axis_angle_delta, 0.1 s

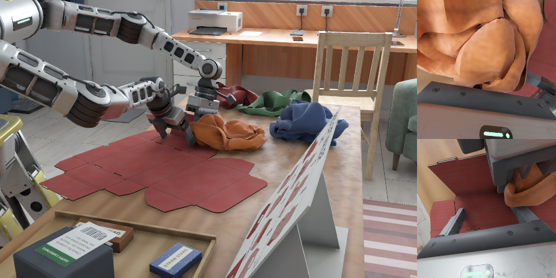R 457 201 18, 29 43 -85, 83 -55 0, 98. L 515 216 16, -20 -26 -95, -51 -80 32, 6. Base. Camera 579 -1168 534, -2 93 -35, 100 2 1

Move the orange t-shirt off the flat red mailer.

right position: -0.5 0.2 -1.5; rotation: -0.52 0.51 0.68 1.4; gripper: 10.0
left position: 1.2 -0.9 0.1; rotation: -0.53 -0.78 0.34 1.6; gripper: 0.7
